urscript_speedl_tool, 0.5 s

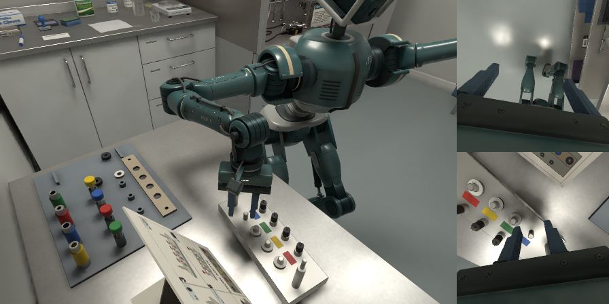R 45 518 417, -2 99 -14, -100 0 9, 38. L 642 316 662, 0 100 0, -94 0 -35, 110. Base. Camera 606, 2 63 77, 100 -3 0

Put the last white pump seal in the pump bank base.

speedl(in_tool([-0.086, 0.211, -0.009, -0.04, -0.07, 0.29]), a=5) # right
rq_move(166) # right
speedl(in_tool([0.000, 0.000, 0.000, 0.00, 0.00, 0.00]), a=5) # left
rq_move(0) # left
set_base([0.000, 0.000, 0.000])
